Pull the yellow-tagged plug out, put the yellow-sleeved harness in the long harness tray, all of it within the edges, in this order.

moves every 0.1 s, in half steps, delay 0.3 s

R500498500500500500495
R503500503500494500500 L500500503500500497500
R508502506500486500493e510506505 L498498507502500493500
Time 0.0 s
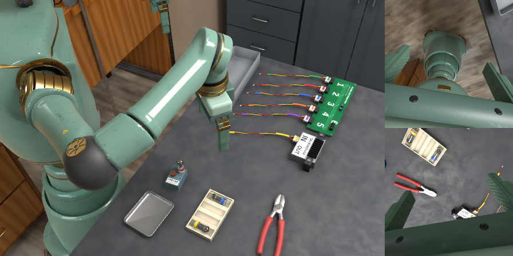C549 R500672398500600499467501594110e449633350 L464671507500600499533500406110e425620568

R514502509500476500500 L497498514505500487500
R519502512500466500495 L497498517506500483500
R523502516500462500500 L498498521506500480500
R523504516500462500494 L498498521506500480500
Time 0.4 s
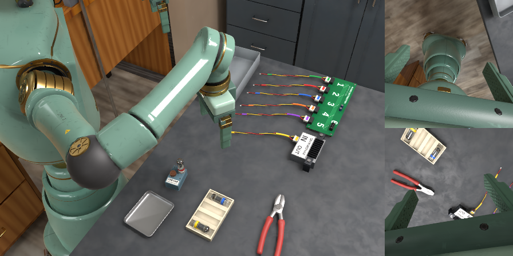C549 R502672399500600499458501591100e451634352 L464671509504600501533499406110e423619570

R523504516501462499500 L498498521506500480500
R523502516501460499495 L496496520506500480500
R523502516500460497500 L495496518506500483500
R525504515500462497495 L497498517506500486500
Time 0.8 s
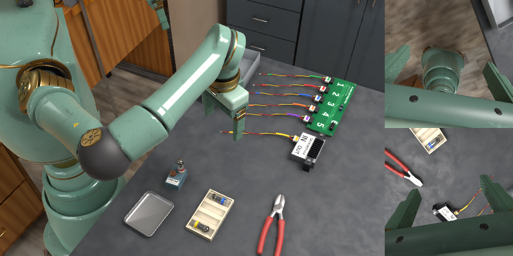C549 R508673403500600499434500575089e455633355 L464671513519598506533499406110e420619574

R525504515500462500500 L498498513505500487500
R525504515500462500494 L498498510503500492500
R523502516501460499500 L498498507503500494500
R523502516501460499495
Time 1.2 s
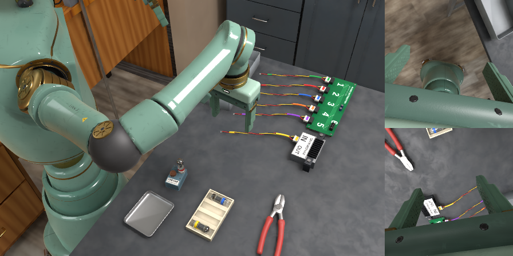C549 R513674406500600499415500553079e459632359 L463670517530595510533499406110e416618577

R523504516500462500500
R525504515499462499495 L500500500
R525502515500462497500
R522502515501462499495
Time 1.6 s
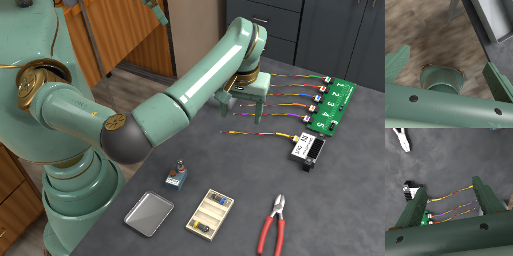C549 R518675409500600500404500529068e463633363 L463670518532594511533500406110e416618578

R522504515500460500500
R523504516500460500494
R525504515501462499500
R523502516500462497495
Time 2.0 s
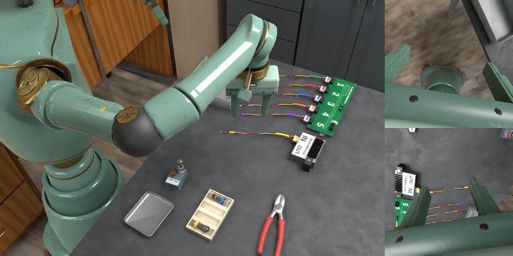C549 R523676413500600500400500497058e468634368 L463670518532594511533500406110e416618578

R523502516500462497500
R523504516500460500495
R525504515500460500500
R525502515501462499494
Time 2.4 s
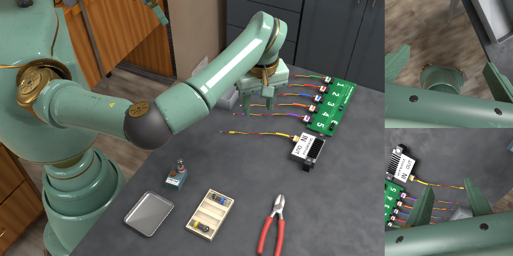C549 R529677416500600500405500469047e472636374 L463670518532594511533500406110e416618578

R523502516500462497500
R522504515499462499500
R523504516500462500500
R525504515501460499500
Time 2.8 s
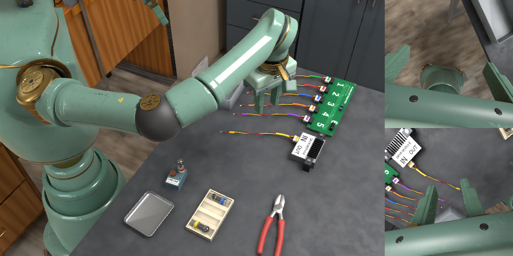C549 R534678420500600500418500443036e476638380 L463670518532594511533500406110e416618578

R524502514500464497500
R519502512499470499500
R514500512500476500500e508500523
R510502507501482499500e502496511
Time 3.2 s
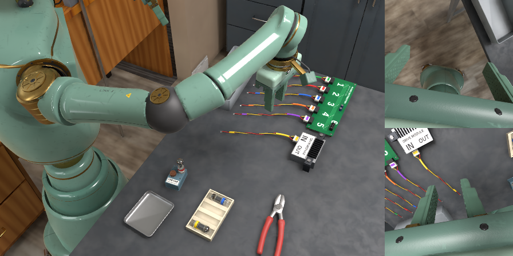C549 R540679423500600500437500422036e479640386 L463670518532594511533500406110e416618578

R506500503501490499500e504500507
hold
hold
R500498500499500499500
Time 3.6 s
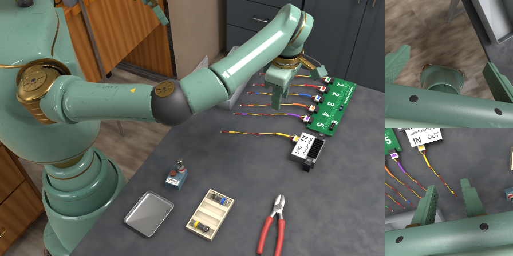C549 R542679425500600501449500414036e480639390 L463670518532594511533500406110e416618578

hold
hold
hold
R500500500 L499502499
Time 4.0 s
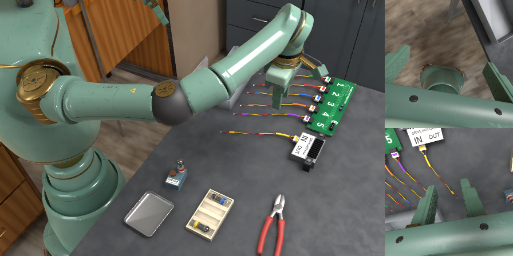C549 R542679424500600500449500414036e480640390 L463670518532594511533500406110e416618578

R500510500e504518502 L500512500e496498498
R501528501e510542499 L500526500499500501500e492498497
R501546501e511558495 L501542501e493506496
R501554499e512562492 L501552501e497512494
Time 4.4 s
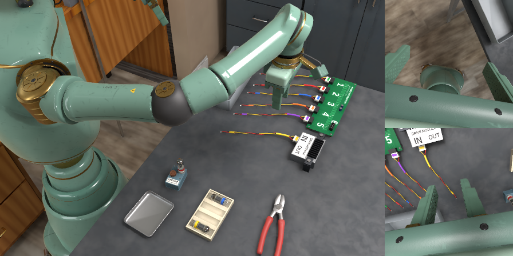C549 R542680424500600500449500414036e481641390 L463671518532594511533500406110e416618578

R499546499501500501500e509554492 L500548500e499516496
R497542500e510548493 L499540499e502520496
R499536501e509544492 L497536500e501522499
R500536500e509542492 L497536500e500520497
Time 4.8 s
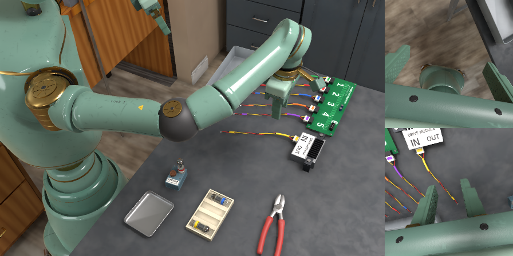C549 R543691425499600500449500414036e483654388 L464682518531594510533499406110e415620577

R499534499e507542490 L497536500e500518497
R496532498e507540490 L499534499e499516496
R496522498499500499500e507534490 L496524498e493510493
Re504518493 L496508498501500499500e488498492
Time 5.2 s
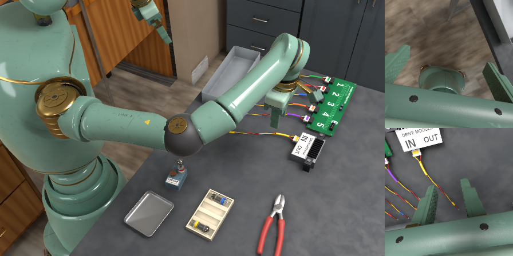C549 R543699425499600500449500414036e485663386 L464690518531594510533499406110e415624576

hold
R496494498
hold
R500502500
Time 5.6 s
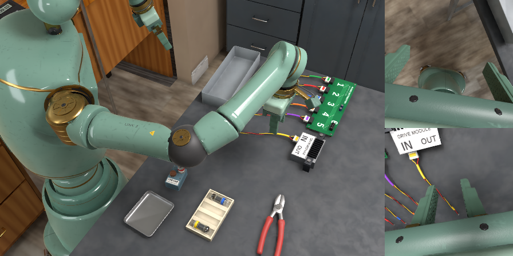C549 R542701425500600500449500414036e486667385 L463693518532594511533500406110e414625575

R503504503
R517512512
R535526522
R555546536
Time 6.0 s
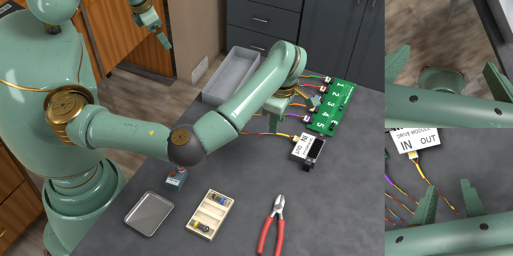C549 R542702425500600500449500414036e486667385 L463693518532594511533500406110e414625575

R565558543501498499500
R559562540
R546558531
R529548519
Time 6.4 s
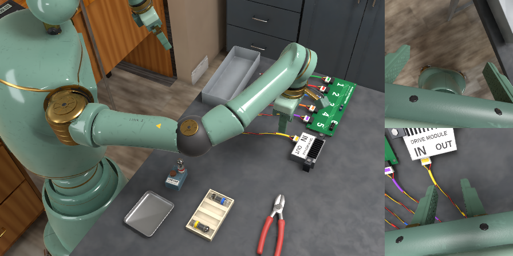C549 R553710431499600500449500414036e491672399 L463693518532594511533500406110e414625575

R518538511
R508522503
hold
hold
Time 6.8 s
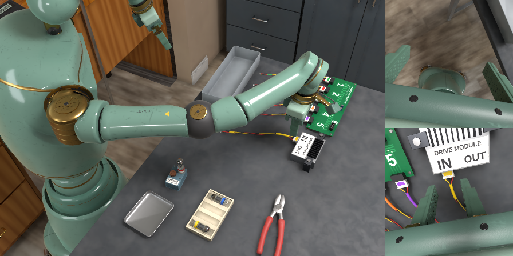C549 R560721436499600500450500414036e492675411 L463693518532594511533500406110e414625575

R500498500
hold
hold
hold
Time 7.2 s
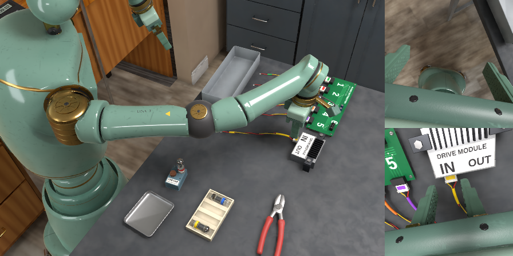C549 R560722436500600500450500413036e492676411 L463693518532594511533500406110e414625575

hold
hold
R499498499
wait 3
R494512500500502500500
R492528497
R493536496499502501500
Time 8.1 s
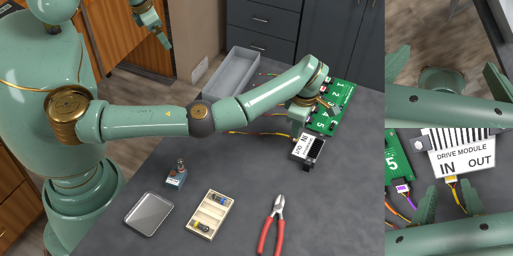C549 R560722436500600500450500413036e492676411 L463693518532594511533500406110e414625575

R496532498
R497524500
R499516499
R499510499
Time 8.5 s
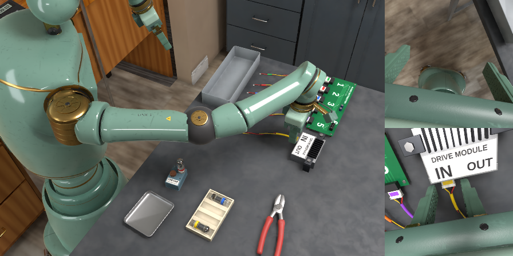C549 R559728436499600500449499414036e492680409 L463693518532594511533500406110e414625575

R499504501
hold
R499498501500500500464
hold
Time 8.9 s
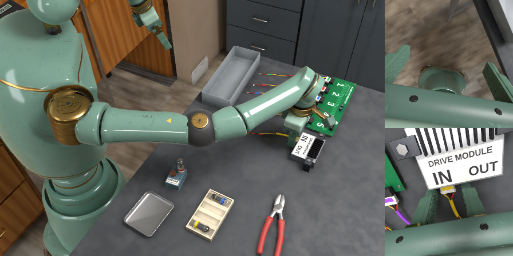C549 R559731435499600500449499414036e492681409 L463693518532594511533500406110e414625575

hold
hold
hold
hold
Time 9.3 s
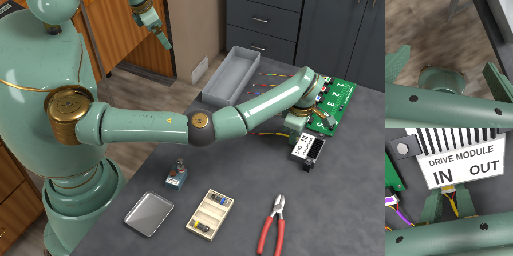C549 R559731436499600500449499414020e492681409 L463693518532594511533500406110e414625575

R495498494500492500500
R492498494500488500500
R494498505500504500500
R498498515500520500500
R496498507500506500500
R490498495501484501500
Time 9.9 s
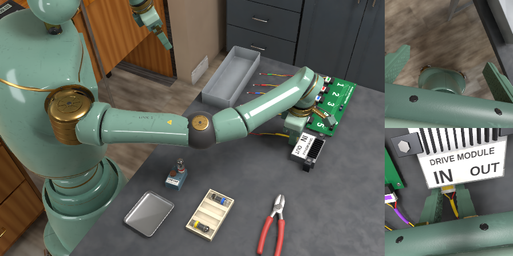C549 R559731436500600500451500413020e492681408 L463693518532594511533500406110e414625575

R491498503501494501500
R497498514501516501500
R493498507501504501500
R490498495501484501500
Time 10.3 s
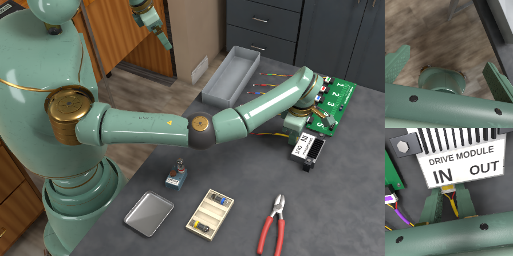C549 R559731436500600500451500413020e492682407 L463693518532594511533500406110e414625575

R493498504501496501500
R497498514501516501500
R494498508501502501500
R489498497501482501500
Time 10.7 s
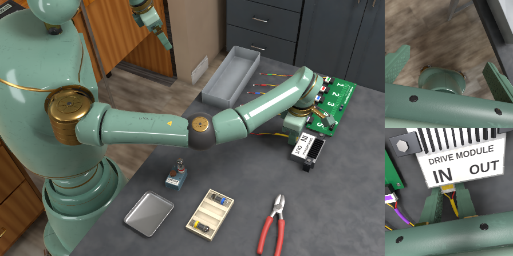C549 R558731436500600500450500414020e492682407 L463693518532594511533500406110e414625575

R493498504501496501500
R495498515501516501500
R493498507500504500500e501494499
R489498497501484501500
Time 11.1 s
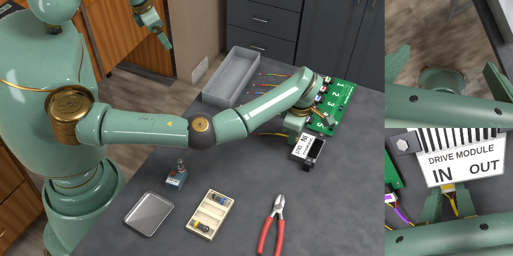C549 R558731436500600500450500413020e492682407 L463693518532594511533500406110e414625575

R493498504501496501500
R495498515501516501500
R493498507501504501500
R489498497501482501500
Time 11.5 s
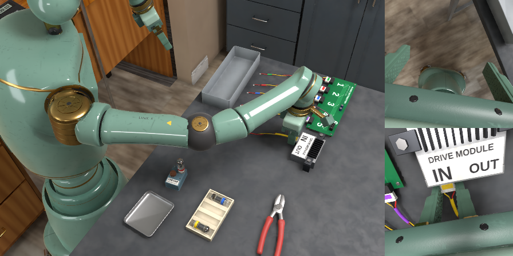C549 R558731436500600500450500414020e492681406 L463693518532594511533500406110e414625575

R493498504501494501500
R495498515500516503500
R494498508501504501500
R489498497501484501500
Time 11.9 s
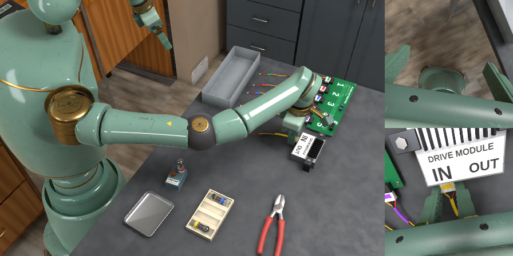C549 R558731436500600500452500413020e492681406 L464693518532594511533500406110e414625575

R493498504501496501500
R495498515501516501500
R493498507501504501500
R489498497501482501500
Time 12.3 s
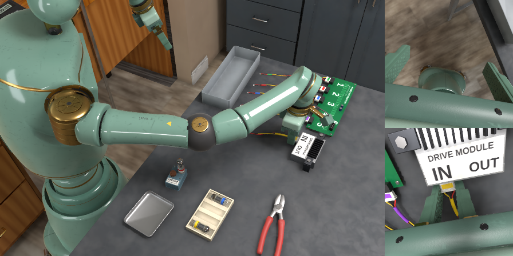C549 R558731436500600499450500414020e492681406 L463693518532594511533500406110e414625575

R493498504501494501500
R495498515501516501500
R494498508501504501500
R489498497501484501500
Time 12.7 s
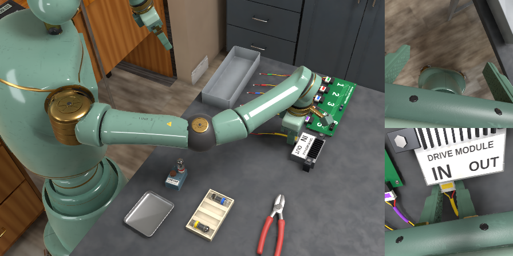C549 R558731436500600500450500413020e492682406 L463693518532594511533500406110e414625575

R493498504501496501500
R497498514501516501500
R494500508500504500500
R490500495500482500500
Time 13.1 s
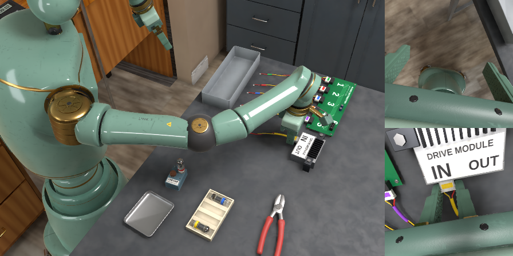C549 R557731436500600500450500414020e492682406 L463693518532594511533500406110e414625575

R493498504501494501500
R497498517501518501500
R495498515501512501500
R493498504501494501500
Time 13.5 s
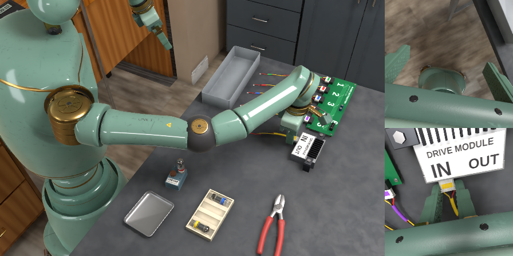C549 R557731437500600499450499413020e492682406 L463693518532594511533500406110e414625575

hold
R497500497500496500500
hold
hold
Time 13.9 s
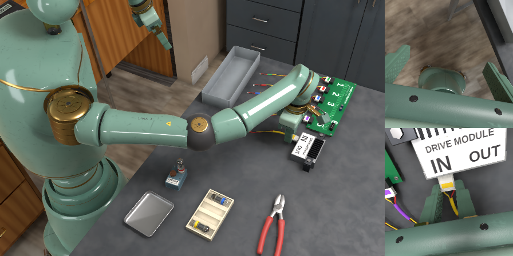C549 R556731438499600500448499415020e492682406 L463693518532594511533500406110e414625575

hold
hold
R491498505501500499500
R486496508
R486488508501506501500e498490486
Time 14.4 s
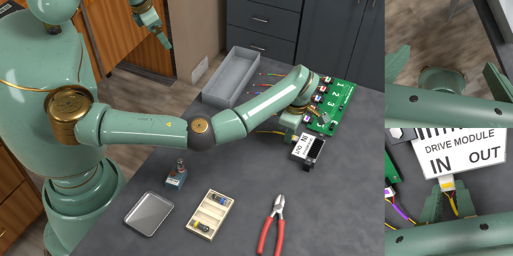C549 R556731438499600500448499414020e492682406 L463693518532594511533500406110e414625575

R489478505503514503500
R490462507504524507500
R486450508507530510500
R484444512508534509500
